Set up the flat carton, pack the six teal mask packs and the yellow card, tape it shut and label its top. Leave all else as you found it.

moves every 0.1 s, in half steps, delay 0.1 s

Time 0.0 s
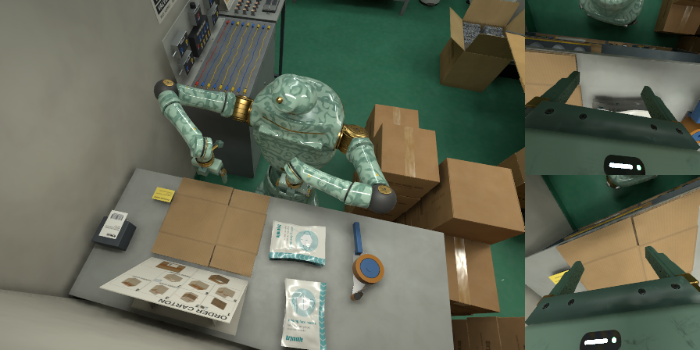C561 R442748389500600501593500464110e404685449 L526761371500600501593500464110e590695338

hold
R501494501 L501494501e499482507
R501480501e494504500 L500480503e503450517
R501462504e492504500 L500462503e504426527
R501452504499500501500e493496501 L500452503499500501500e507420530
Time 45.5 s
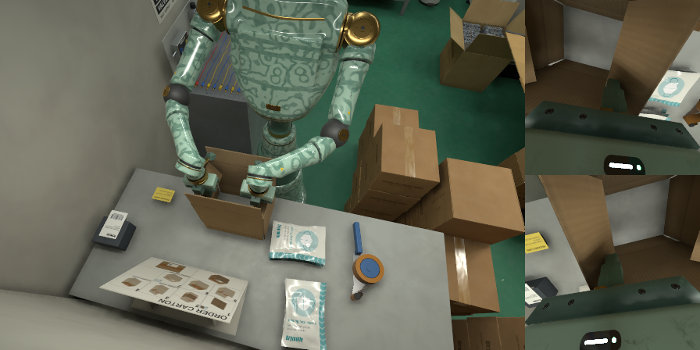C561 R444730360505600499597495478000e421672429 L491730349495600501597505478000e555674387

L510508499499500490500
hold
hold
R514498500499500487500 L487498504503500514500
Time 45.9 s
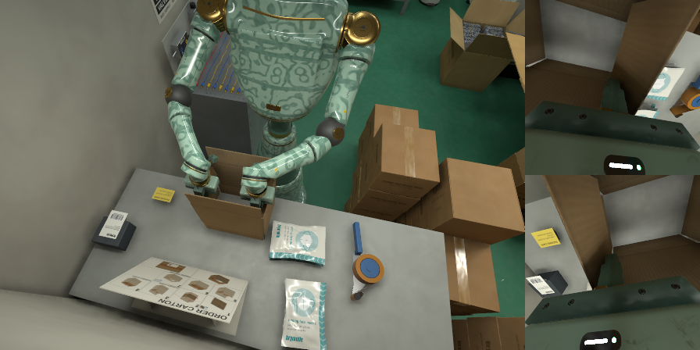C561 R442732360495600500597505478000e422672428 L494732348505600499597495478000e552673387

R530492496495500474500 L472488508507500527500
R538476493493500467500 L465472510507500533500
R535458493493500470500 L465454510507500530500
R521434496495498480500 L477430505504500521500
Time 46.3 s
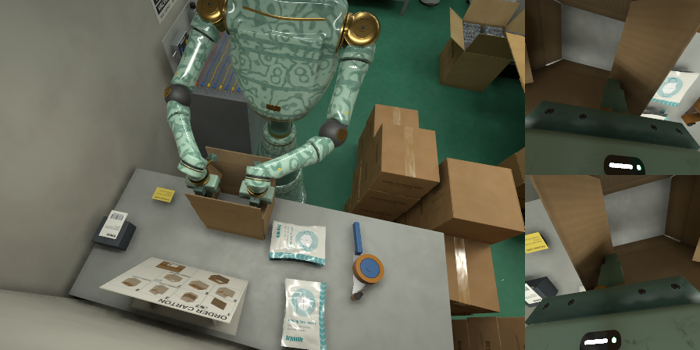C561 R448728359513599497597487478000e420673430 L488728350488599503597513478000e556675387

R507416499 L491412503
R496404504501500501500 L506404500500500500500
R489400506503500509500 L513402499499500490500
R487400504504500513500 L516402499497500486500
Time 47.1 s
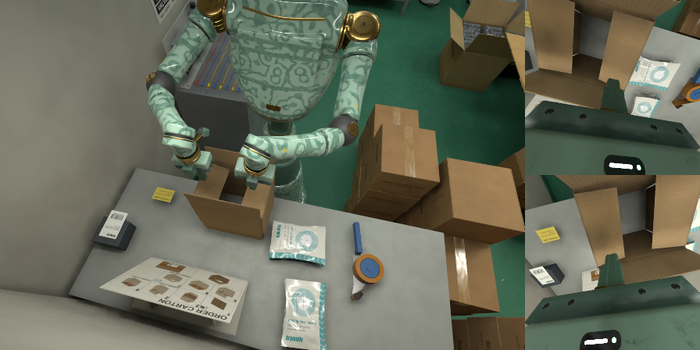C561 R447691359507600497597492478000e412651424 L489691349493600502597507478000e556654376

R499480501 L501478501
L501498501501500499500e493502501
hold
hold
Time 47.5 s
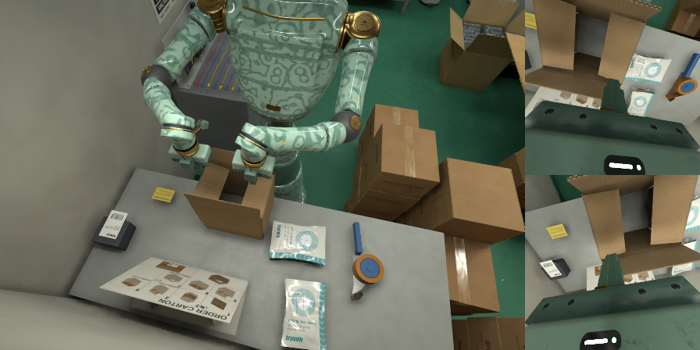C561 R446686359505600498597495478000e412649423 L489686349495600501597505478000e556652375

R500498503 L500498503
B501502505
B503504514
B506507525
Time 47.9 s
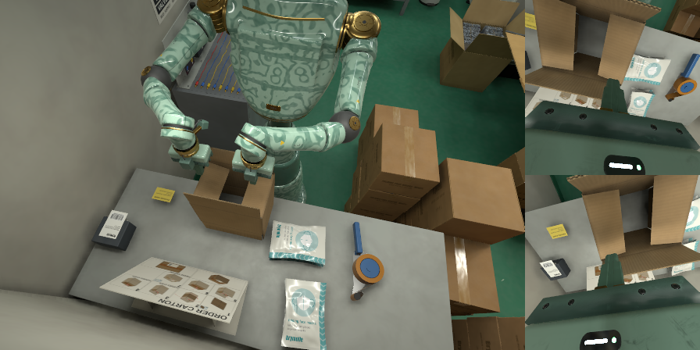C561 R447686359505600498598495479000e414649420 L491686349495600501598505479000e558652375

B508510535
B509514544
B511517552
B513519561
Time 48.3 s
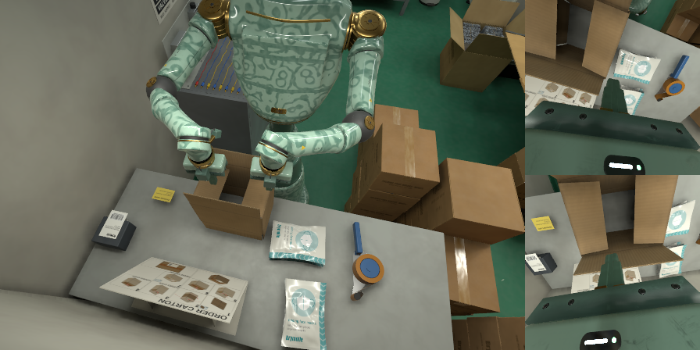C561 R461686348505600499599495488000e421649408 L505686343495600501599505488000e568652376

B514521568
B515523573
B517525578
B517526582
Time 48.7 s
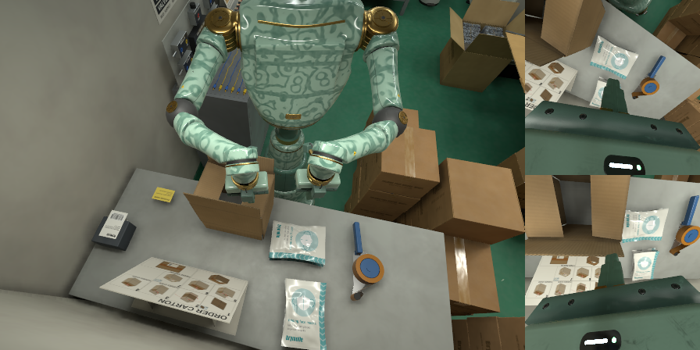C561 R492686332505600500600495507000e442649383 L536686335495600500600505507000e592652379

B517526583
B517526584
B517526583
B517526581
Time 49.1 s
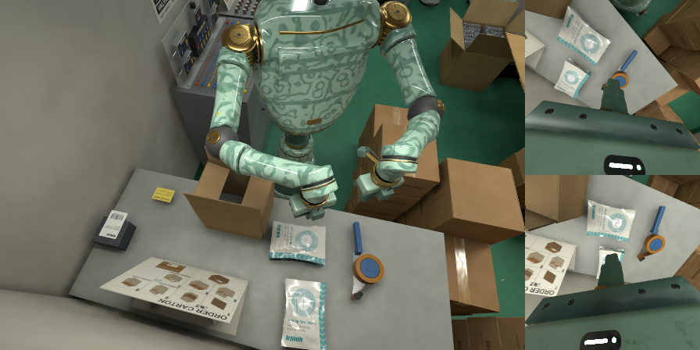C561 R535686321505600501595495531000e474649358 L578686334495600499595505531000e621652390

B516524577
B515523572
B514521566
R497498503500500500500 B513518559
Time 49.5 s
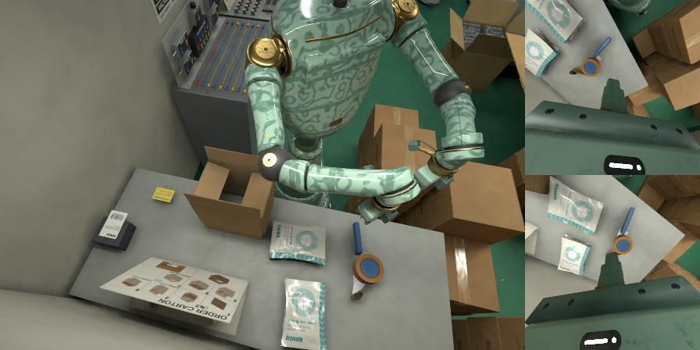C561 R577686319504600502586495552000e508648342 L615686342495600498586505551000e645652406

B511516551
B509513542
B507510532
B505507522
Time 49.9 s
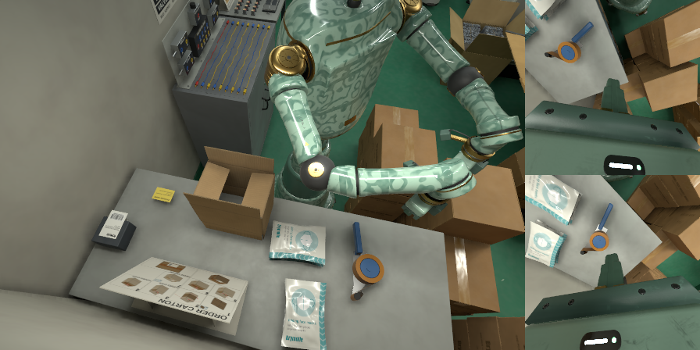C561 R608686325504600503576495565000e538648335 L641686353496600497576505565000e660652422

B503504511
hold
hold
hold
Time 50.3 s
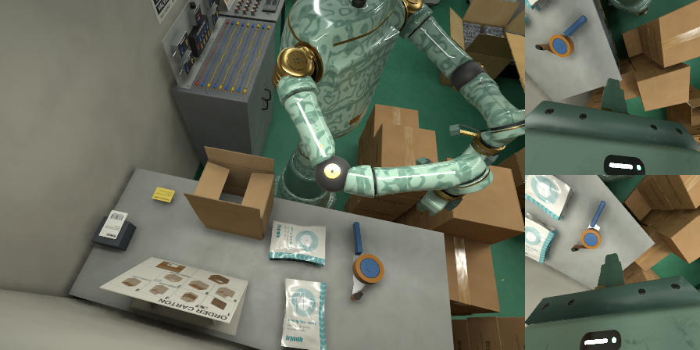C561 R613686326504600503574495567000e541648335 L646686355496600497574505567000e662652424

hold
L501500501
hold
hold
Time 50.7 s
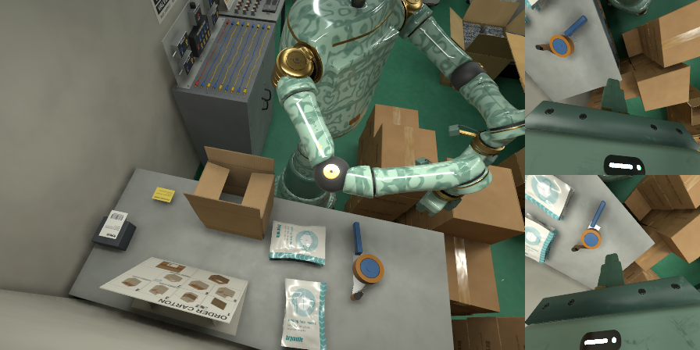C561 R613686326504600503574495567000e541648335 L646686355496600497574505567000e662652424

R497506500500498497540 L501500507
R494540503502492487540 L522502540
R491576506503486475540 L546506575
R493596510502490470534 L559510594497502497500e567522588
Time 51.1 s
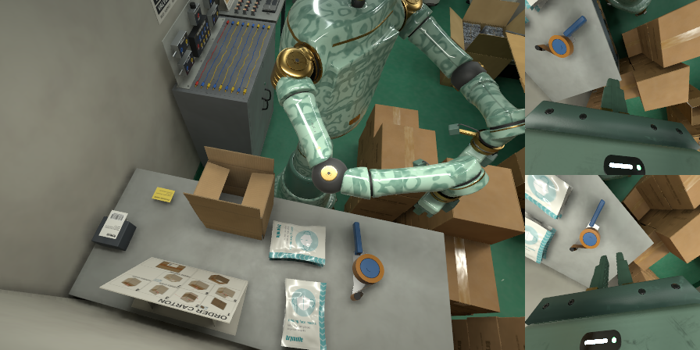C561 R612689326507600504572492569031e539652335 L647686358496600497574505567000e665652427

R494600511499500473500 L557512595496502493500e559526594
R497600511496514479500 L554516595494500491500e552524598
R500600508493524482500 L553518597494500491500e544522602
R501600507489530486500 L554518598496500493500e536522608
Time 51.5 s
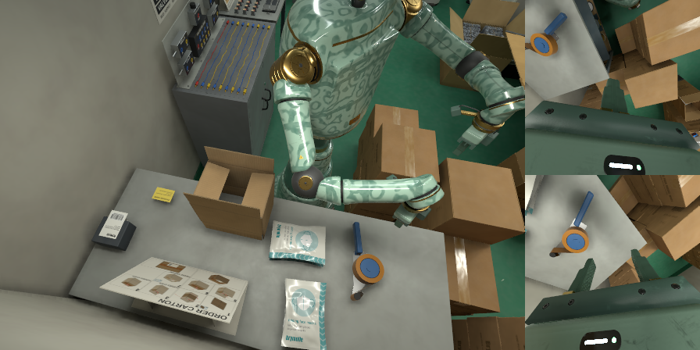C561 R611710328526597504569479569065e528670341 L659689377500600493575504566000e678657446

R500602506483536491500 L554520598496500493500e526520609
R496600504479542496500 L553518599496500493500e519516613
R490600504476546498500 L552518598496500493500e512512615
R482598504475548500500 L552518598494500491500e505508619
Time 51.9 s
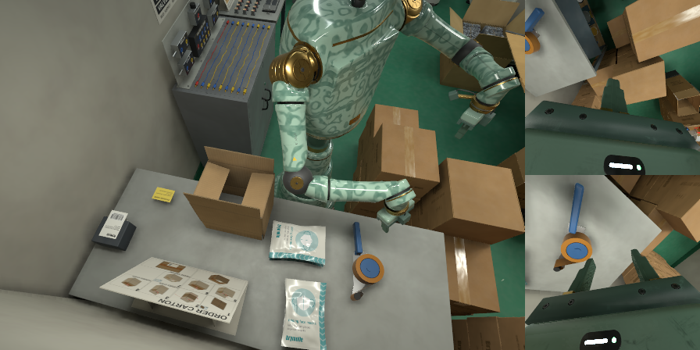C561 R611731328531594486583481552065e523682350 L669693397505599489575503566000e683662469

R476598504472548503500 L552518598494500491500e496500622
R469596505470548507500 L553516597494500491500e490490622
R465592510470548510500 L554516595494500491500e485476624
R457590514470546512500 L557516595494500491500e481456623
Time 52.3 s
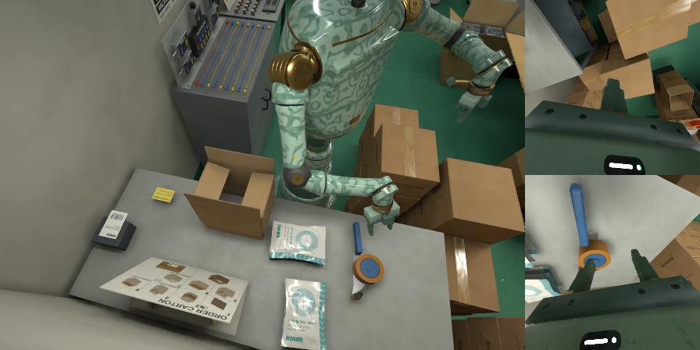C561 R605754329516589457598492520065e526694364 L682697420512598483576502565000e682661502

R456580515473542513500 L560512592494500491500e478432617
R469550511483526508500 L569510584e484404597
R489518506 L570508571500500497500e494372571
L548504540
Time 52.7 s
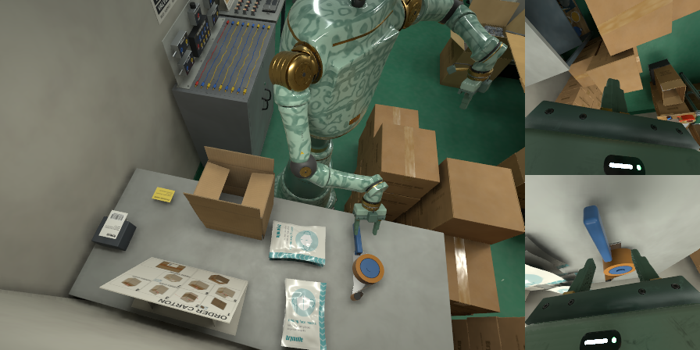C561 R598768331499582443600500497065e531698372 L693699437516597480576501565000e679649519

L517500511
L500498500500500500500
hold
hold
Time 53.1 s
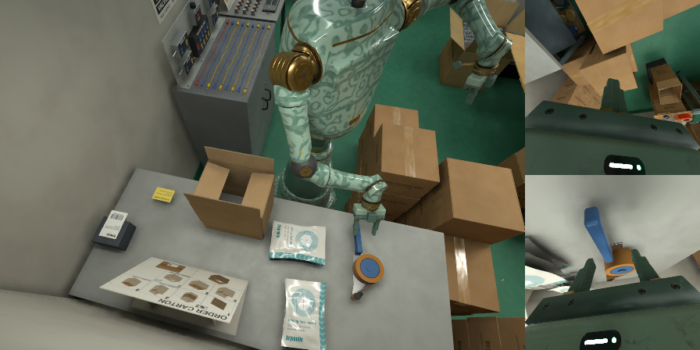C561 R598768331498582443600500497065e532698372 L699700442517597480576500565000e679636523

hold
hold
L499500501
hold
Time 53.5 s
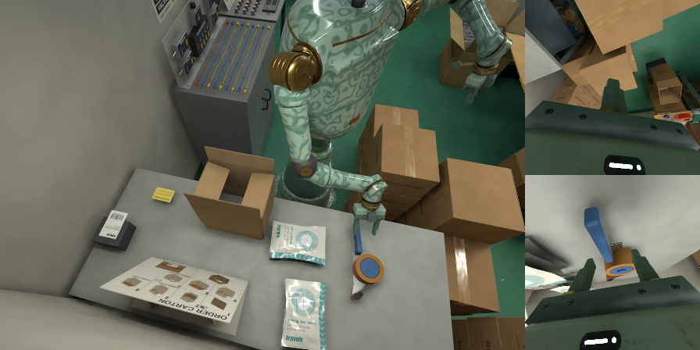C561 R598768331498582443600500497065e532698372 L699700442517597480576500565000e679636523

L499498501
hold
hold
hold
R485516487500502500500
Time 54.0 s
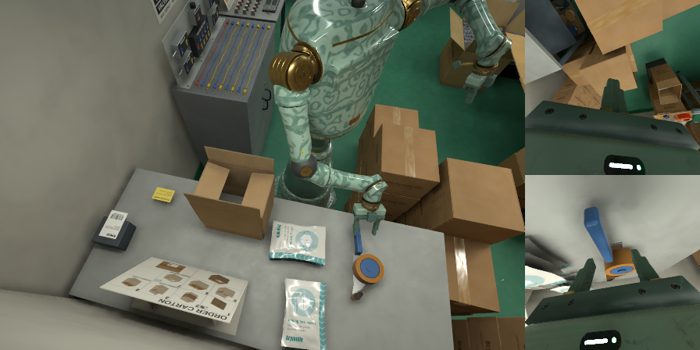C561 R598768331498582443600500497065e532698372 L699700442517597480576500565000e679635523

R473534473500504500500
R476544464
R490546465
R499546467
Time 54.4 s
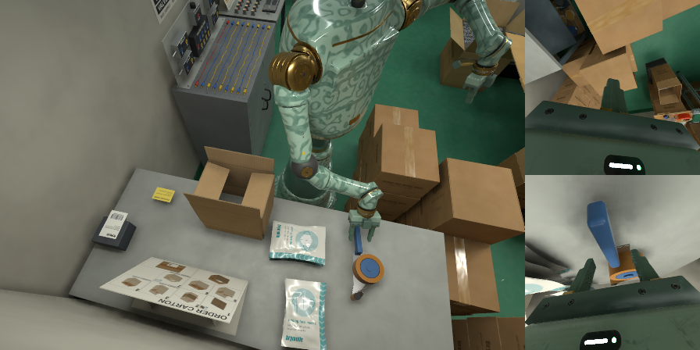C561 R594775326497582443600500495065e532697371 L699700442517597480576500565000e679635523

R499540473500500500479
R499528482
R499516487
hold
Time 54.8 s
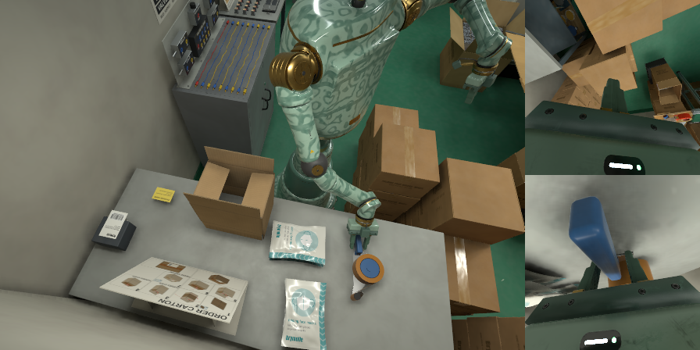C561 R594783320497582443600500495044e540695371 L699700442517597480576500565000e679635523

hold
hold
R500500500500500500460
R500500500500500500460
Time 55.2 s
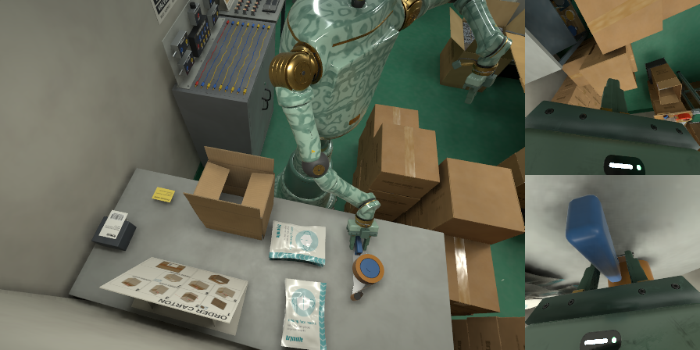C561 R594783320497582443600500495041e541695371 L699700442517597480576500565000e679635523

R500500500500500500474
hold
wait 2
R500492500
R500480500
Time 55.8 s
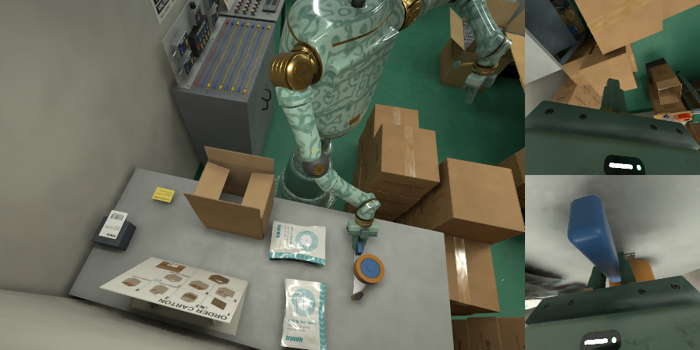C561 R594783320497582443600500494022e541695371 L699700442517597480576500565000e679635523

R500450500
R504422496497498500500
R528400480497490506500e480486472
R551392464498482513500e519470465
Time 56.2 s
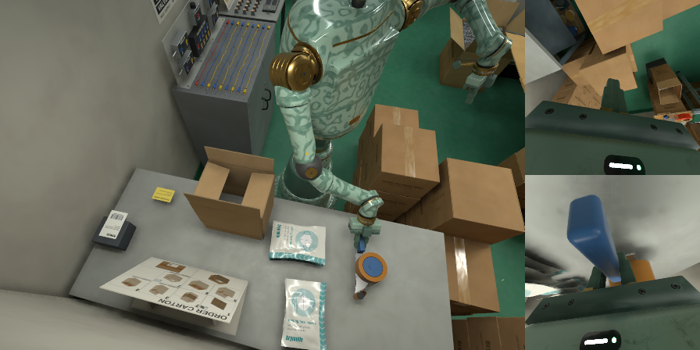C561 R595772320497583444600501496022e534695367 L699700442517597480576500565000e679635523

R557388458498478516500e530466465
R546388461497478514500e520472466
R527388468497478514500e509474466
R514388472497480514500e502474467
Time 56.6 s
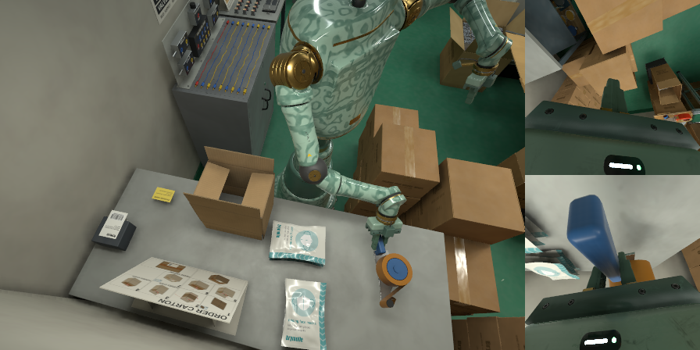C561 R605750312497583444599511512022e538688360 L700700442517597480576500565000e679635523

R503388475497480514500
R493390476497478514500
R480390477497478514500
R472390480497480514500e478478472
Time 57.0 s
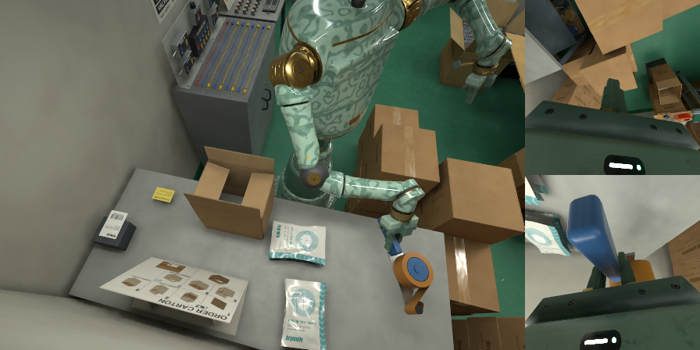C561 R605727307498583444594521528022e535684354 L699700442517597480576500565000e679635523

R463390480498478513500e469476469
R456390481500474508500e458476469
R452390483501474499500e441476468
R448392484502474487500e427472468
